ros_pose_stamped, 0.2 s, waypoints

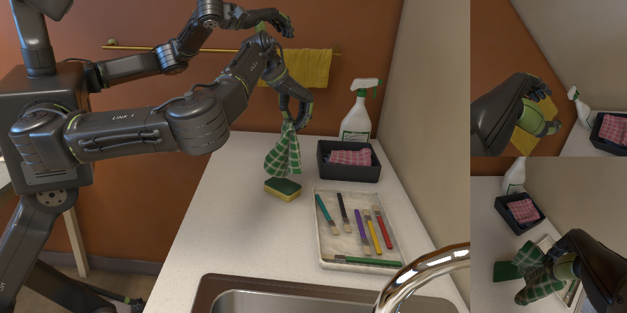R 603 -153 1140, -1 0 -100, 100 -7 -1, 0, tips 16 47 122, 17 59 126, 4 52 125, -12 49 121, -27 51 109. L 634 13 1318, 63 3 -78, -76 -20 -62, 52, tips 15 -14 124, 21 -80 125, 4 -81 125, -12 -81 122, -27 -82 109. Base. Camera 205 -915 1483, 27 85 -46, 95 -30 0
right_pose: {position: {x: 0.6032, y: -0.1527, z: 1.1404}, orientation: {x: -0.732, y: -0.681, z: 0.003, w: 0.003}}
right_gripper: {position: 0.0000}
right_thumb: {thumb_x: 0.0163, thumb_y: 0.0467, thumb_z: 0.1219}
right_index: {index_x: 0.0165, index_y: 0.0592, index_z: 0.1265}
right_middle: {middle_x: 0.0038, middle_y: 0.0524, middle_z: 0.1247}
right_ring: {ring_x: -0.0123, ring_y: 0.0489, ring_z: 0.1213}
right_little: {little_x: -0.0271, little_y: 0.0511, little_z: 0.1094}
left_pose: {position: {x: 0.6345, y: 0.0130, z: 1.3177}, orientation: {x: -0.735, y: 0.591, z: -0.249, w: 0.221}}
left_gripper: {position: 0.0517}
left_thumb: {thumb_x: 0.0150, thumb_y: -0.0136, thumb_z: 0.1242}
left_index: {index_x: 0.0211, index_y: -0.0801, index_z: 0.1253}
left_middle: {middle_x: 0.0037, middle_y: -0.0806, middle_z: 0.1250}
left_ring: {ring_x: -0.0121, ring_y: -0.0806, ring_z: 0.1220}
left_little: {little_x: -0.0274, little_y: -0.0825, little_z: 0.1095}
base: {forward: 0.0000, left: 0.0000, turn_left: 0.000}

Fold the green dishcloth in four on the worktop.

right_pose: {position: {x: 0.6026, y: -0.1546, z: 1.1404}, orientation: {x: -0.723, y: -0.691, z: -0.001, w: 0.001}}
right_thumb: {thumb_x: 0.0193, thumb_y: 0.0700, thumb_z: 0.1086}
right_index: {index_x: 0.0196, index_y: 0.0371, index_z: 0.1179}
right_middle: {middle_x: 0.0047, middle_y: 0.0451, middle_z: 0.1207}
right_ring: {ring_x: -0.0123, ring_y: 0.0488, ring_z: 0.1213}
right_little: {little_x: -0.0272, little_y: 0.0515, little_z: 0.1094}
left_pose: {position: {x: 0.6375, y: 0.0225, z: 1.3077}, orientation: {x: -0.730, y: 0.604, z: -0.266, w: 0.180}}
left_gripper: {position: 0.0519}
left_thumb: {thumb_x: 0.0150, thumb_y: -0.0134, thumb_z: 0.1242}
left_index: {index_x: 0.0211, index_y: -0.0799, index_z: 0.1252}
left_middle: {middle_x: 0.0037, middle_y: -0.0806, middle_z: 0.1249}
left_ring: {ring_x: -0.0121, ring_y: -0.0808, ring_z: 0.1220}
left_little: {little_x: -0.0274, little_y: -0.0826, little_z: 0.1094}
base: {forward: -0.0001, left: -0.0001, turn_left: 0.000}
